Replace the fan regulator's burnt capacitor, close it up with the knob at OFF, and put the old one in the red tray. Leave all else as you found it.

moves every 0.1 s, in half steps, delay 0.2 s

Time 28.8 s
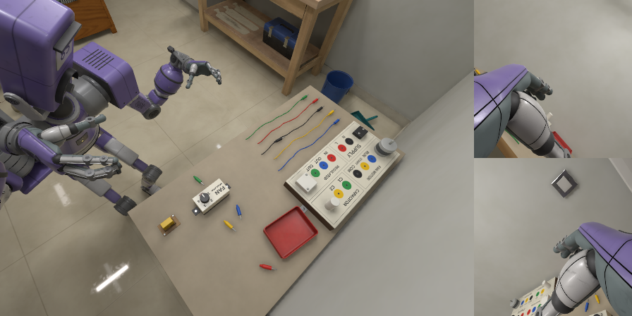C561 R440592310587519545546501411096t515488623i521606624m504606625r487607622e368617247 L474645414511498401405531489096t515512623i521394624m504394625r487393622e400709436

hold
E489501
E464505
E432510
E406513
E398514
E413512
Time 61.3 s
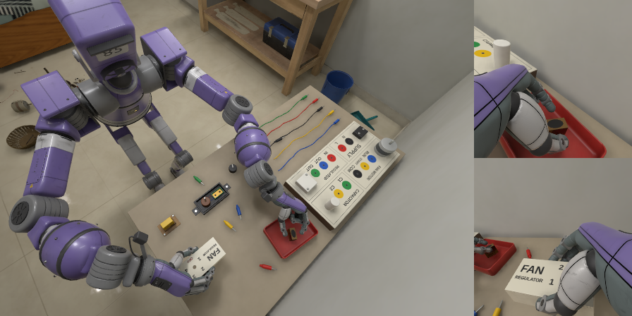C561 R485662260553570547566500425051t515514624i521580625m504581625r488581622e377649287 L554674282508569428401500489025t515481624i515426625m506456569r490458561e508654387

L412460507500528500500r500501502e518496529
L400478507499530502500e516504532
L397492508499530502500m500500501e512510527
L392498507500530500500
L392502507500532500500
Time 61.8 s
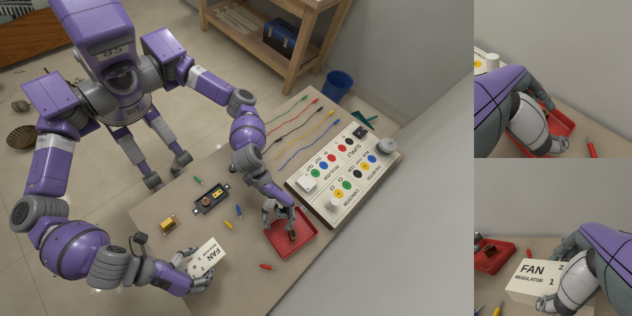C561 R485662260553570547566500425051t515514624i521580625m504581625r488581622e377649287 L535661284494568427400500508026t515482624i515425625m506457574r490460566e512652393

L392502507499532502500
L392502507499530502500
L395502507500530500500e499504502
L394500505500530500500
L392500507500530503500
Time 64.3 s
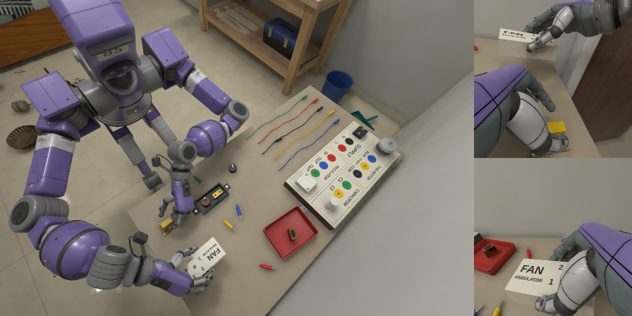C561 R485662260553570547566500425051t516514624i521580626m504581625r488581622e377649287 L453674290444567451434500575021t515479624i515427625m506457574r490460566e506667391

L500514500t500497500i500504500
Lt500496500i500504500
L500502500t500496500i500504500
Lt500496500i500504500
Lt500496500i500504500
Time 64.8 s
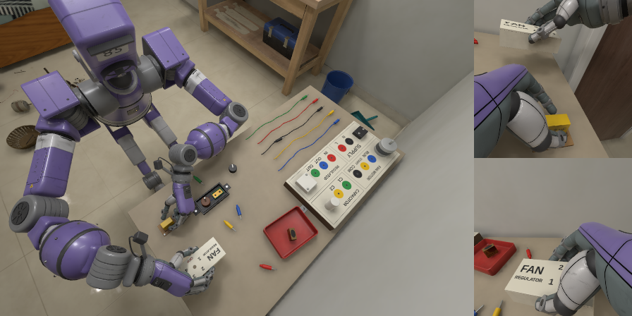C561 R485662260553571547566500425051t516514624i521580626m504581625r488581622e377649287 L453678290444566450434500575014t515474624i516433625m506457574r490460566e505669392

Lt500496500i500505500
Lt500496500i500505500
Lt500496500i500505500
Lt500494498i501507498m500500499
Rt502548482 Lt501481493i503519492m500500497r500499498
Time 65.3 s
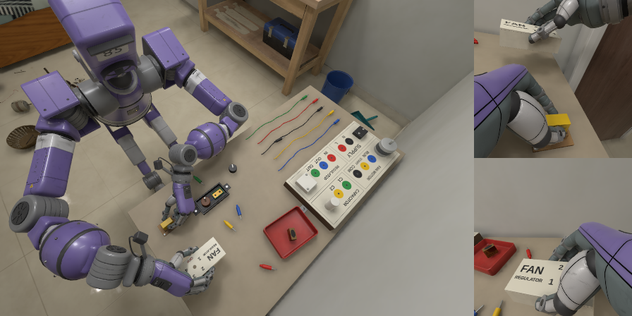C561 R485662260553570547566500425051t516514624i521580626m504581625r488581622e377649287 L453678290444567450434500575006t515469624i516438626m506457574r490460566e505669392

Lt504469486i506530485r500500497
Lt504467484i506531483m500500497
Lt504466485i506531484m500500497r500500497
Lm500500497r500500497
Lm500500497
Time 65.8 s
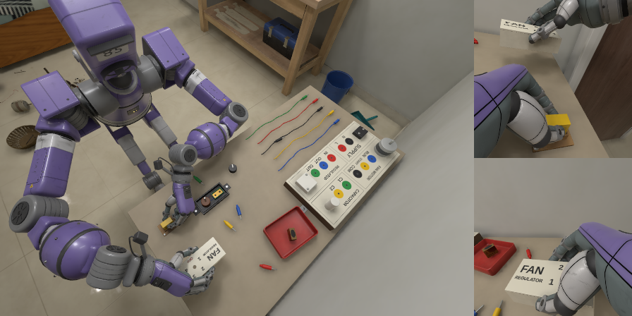C561 R485662260553570547566500425051t515514624i521580626m504581626r488581622e377649287 L453678290444567450434500575003t515467624i516440625m506457572r490460563e505669392

Lt504467484m500500497r500500497
L500498500
L500486500m500500497r500499497e505484496
L500472500
L502454501i506532483m500500497r500499498
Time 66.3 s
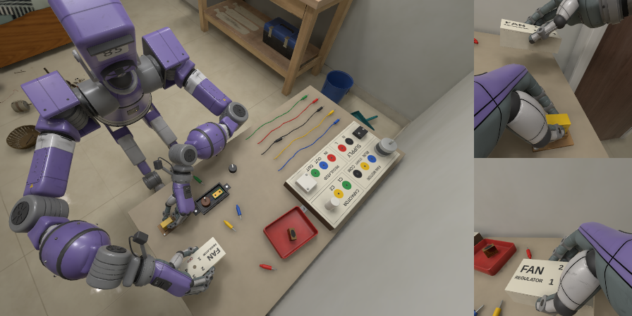C561 R485662260553570547566500425051t515514624i521580626m504581626r488581622e377649287 L453678290444567450433500575003t515466624i516440625m507456567r490459559e505669392

R499500502 L506440505
R490500510 L530432520
R480498523 L554438538t505468485m500499499r500499499
R467496538e450494497 L575458553e544470568
R457496550 L585480561e544478588
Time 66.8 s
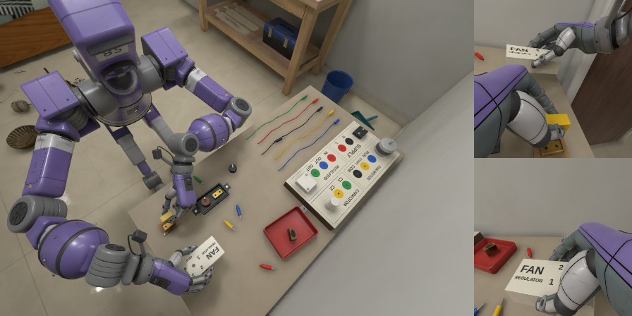C561 R483662262553570547566500425051t515514624i521580626m504581626r488581622e376649287 L458664292444567450433500575003t515466624i516440625m507456564r490458557e508662391

R446496559 L588494563
R441496566 L591498565
R446496562 L589502564502502501500
R455496554 L581506558
R464498541 L565528543
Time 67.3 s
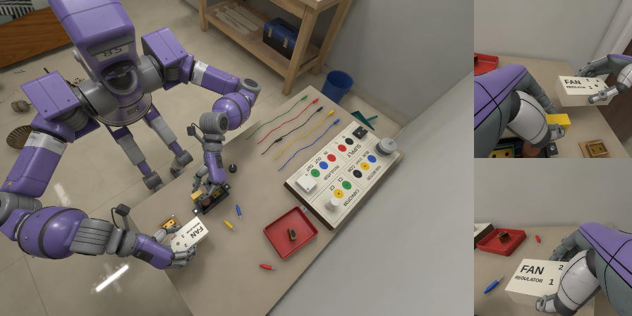C561 R470661276554571546566500424051t515514624i521580626m504581626r488581622e359648288 L480660309444566450433500575003t515466624i516440625m507455563r490457556e518657413

R474500528 L541550528e499508554
R486500515 L522560514
L506554505
L502542501
L500530500
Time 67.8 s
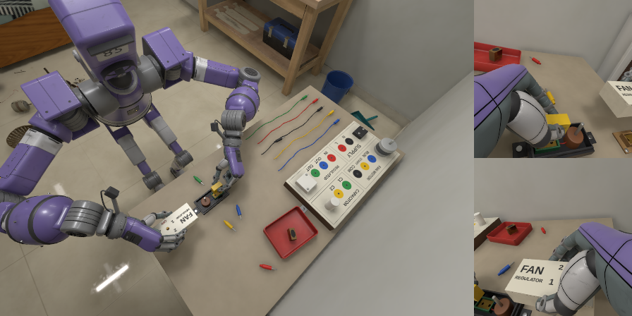C561 R463660285553571547566500425051t515514624i521580626m504581626r488581622e349647290 L493670318444566451434499575003t515466624i516440625m507455563r490457556e519658431

L500518500
R498498499499500502500
hold
R500500500
hold
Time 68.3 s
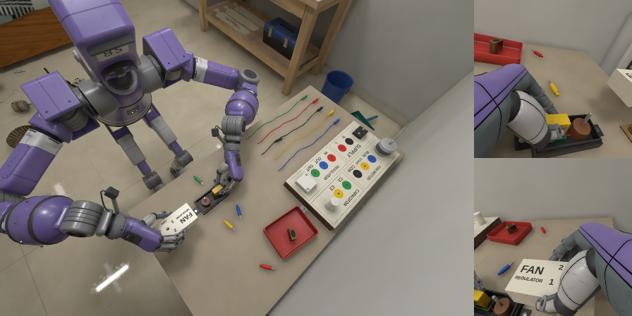C561 R463660284553571546566500425051t515514624i521580626m504581626r488581622e349647290 L493675318444567451434499575003t515466624i516440625m507455563r490457556e518661432

L500504500499496502500
L500506500498494503500
L500508500
L500506500
L500506500
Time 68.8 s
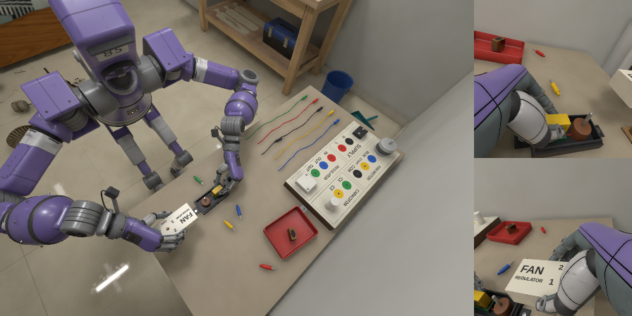C561 R463660284553571546566500425051t515514624i521580626m504581626r488581622e349647290 L493676318444565449432499573003t515466624i516440625m507455563r490457556e518662433

L500508500
L500508500
L500508500
hold
hold
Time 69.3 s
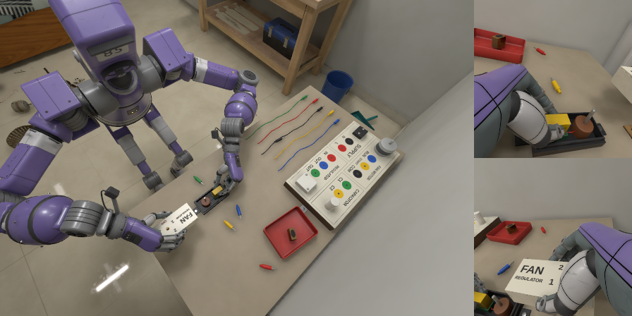C561 R463660284553571546566500425051t515514624i521580626m504581626r488581622e349647290 L493678317444565449432499573003t515466624i516440625m507455563r490457556e517663433

L500502500t504475490i505525489
L500504500t501491497i501509497
Lt500501500i500499500
Lt500501500i500499500
L500502500t500502500i500498500
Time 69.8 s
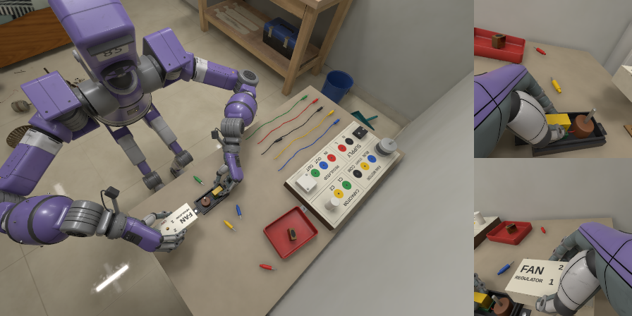C561 R463660284553571546566500425051t515514624i521580626m504581626r488581622e349647290 L493678317444565449432499573005t516467624i516440625m507455563r490457556e517663433

R502500501 Lt500502500i500498500
R512500514t504548482m500484495 L500498500t500506500i500495500m500500502r500501502
R524502531 L500494500t500510500i500489500m500502504r500501505
R540504550 L500480500t500514500i500485500m500501507r500502506
R554506565 L502464504t500514500i500486500m500500506r500502506
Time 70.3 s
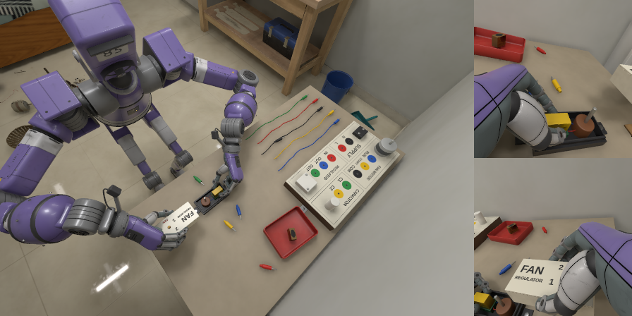C561 R465660286553571546566500425051t515514624i521580626m504580625r488581622e350647290 L493679318444565449432499573012t516472624i516435625m507456564r490458557e517663433

R562506571500498497500 L513456522501500498500m500500506r500501505
R562506574e568508493 L525456546502502497500m500500504r500500504
R554506568 L536470569502502497500m500500503
R547504558 L542488581502502497500
R534506541500498500500 L539502579502504497500
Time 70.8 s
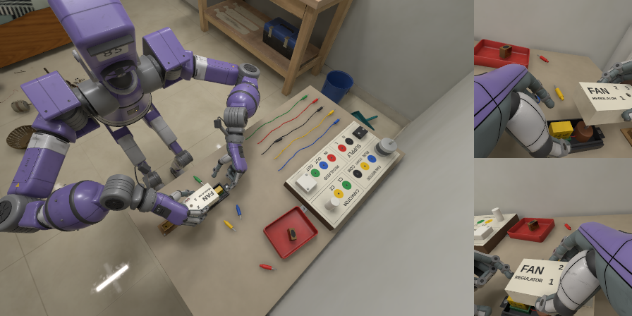C561 R480662304553571547567499425051t515514624i521580626m504580625r488580622e364650287 L496669324445567450432499574034t516488624i515419625m507457573r490460565e519658437

R524504528 L535508566502504497500
R512500514 L524522548502502497500
L518532533502502497500
L508534516
L504528505
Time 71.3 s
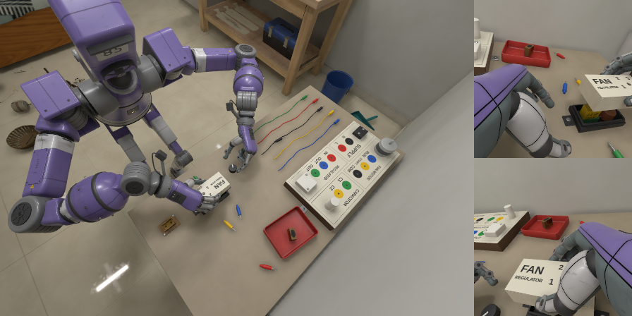C561 R486663312553571547567499426051t516514624i521580626m504580625r488580622e374651287 L505672341446569452434500575035t516488624i515419625m507456574r490460566e515650457

L500518500
hold
hold
hold
R500516500 L498510499t500494500i500505500
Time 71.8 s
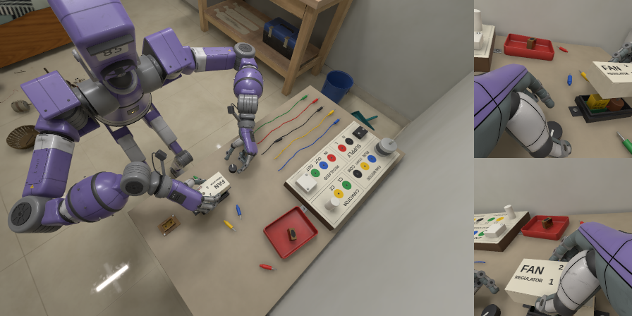C561 R486663312553571547567499426051t516514624i521580626m504580625r488580622e374651287 L506677343446570453434500575035t516488624i515419625m507456574r490460566e514651459

R500530500 L498520499
R500538500501500498500 L500524500
R500534500 L501522498t499496500i499505500e501498498
R498530499501502498500 L500520500t499497500i499505500
R498524499 L500512500t500497500i500505500
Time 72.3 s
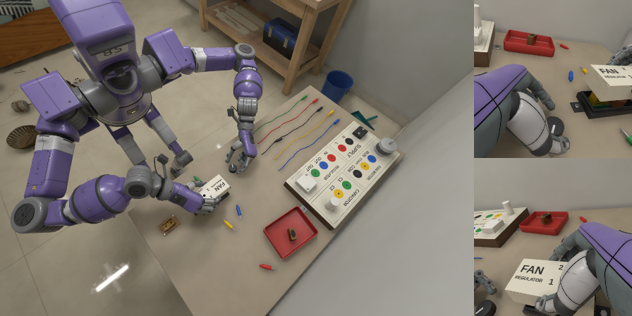C561 R487669312553570548567499426051t516514624i521580626m504580625r488580622e374654288 L506681343446570453434500575027t516483624i515424625m507456574r490460566e514651459

R500520500 L499508502t500496500i500506500
R500514500 L500504500t500496500i500506500
R500512500t502548482m501485496 Lt500496500i500505500
R500512500 Lt500496500i500506500
R500512500 Lt500496500i501506500
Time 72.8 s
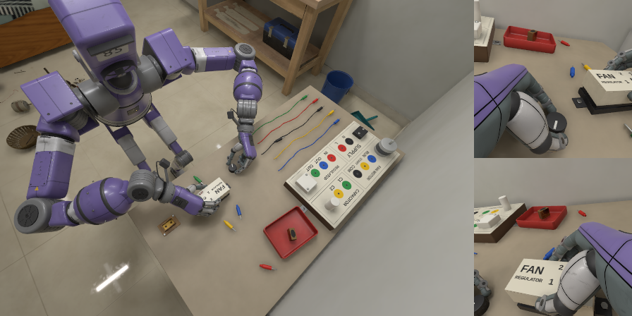C561 R486674312554570547567499425051t515514624i521580626m504580625r488580622e372658289 L506683343446570453434500575018t515478624i515432626m507456574r490460566e514651459

R500512500 Lt501489497i502513496m499500499r500500499
R500512500 Lt502476493i504524491m500500497r500500497
R500516500 Lt504465486i506532484
R500520500 Li505530486m500500497r500500497
R500524500 Lt504464486i506532485m500500497r500500497
